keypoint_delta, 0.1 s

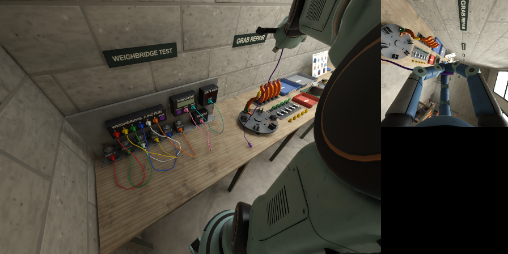R 354 100 580, 37 39 84, 55 -82 14, 7, tips 0 -5 145, 7 4 142, -19 11 146. Base. Camera 1567, 0 69 72, 100 0 0

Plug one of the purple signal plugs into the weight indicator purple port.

R488539497493503501485515502t500510495i493496496m514488492 B500500500
